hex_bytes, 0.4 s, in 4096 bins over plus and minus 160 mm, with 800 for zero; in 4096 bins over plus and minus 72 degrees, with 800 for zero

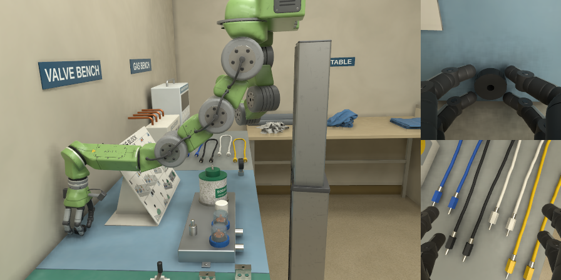R 33 353 1770, -15 88 46, 95 0 30, 119, tips 19 -68 146, 18 67 147, -18 67 147, -18 -67 146. L -453 535 970, -10 99 1, -9 0 -100, 32, tips 18 23 146, 18 -25 146, -18 -25 146, -18 23 146. Base. Camera 1407, -1 25 97, 100 3 0

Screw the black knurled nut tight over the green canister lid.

8008008008008008000EC8008008008008008008008008008008008008007FF80F800800800D6D8007BE80280083D80080083B8008007B3800800800800
